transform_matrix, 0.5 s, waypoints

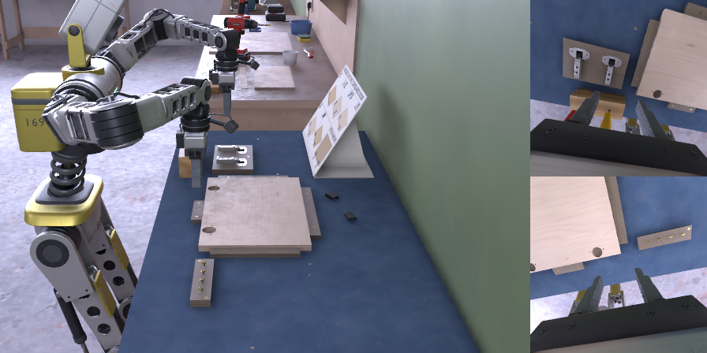R 330 -209 1049, 0 0 -100, -1 -100 0, 56. L 397 288 1064, -1 0 -100, -2 -100 0, 64. Base. Camera 419 -1593 1647, 5 92 -40, 100 -5 1
right matrix: 1.000 -0.009 -0.003 0.330 -0.009 -1.000 0.005 -0.209 -0.003 -0.005 -1.000 1.049; gripper: 0.056
left matrix: 1.000 -0.022 -0.006 0.397 -0.022 -1.000 0.003 0.288 -0.006 -0.003 -1.000 1.064; gripper: 0.064
base: 0.000 0.000 0.000

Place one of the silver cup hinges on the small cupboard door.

right matrix: 1.000 -0.024 -0.001 0.341 -0.024 -1.000 -0.002 -0.281 -0.001 0.002 -1.000 0.930; gripper: 0.022
left matrix: 1.000 -0.030 0.002 0.411 -0.030 -1.000 0.004 0.321 0.002 -0.004 -1.000 0.939
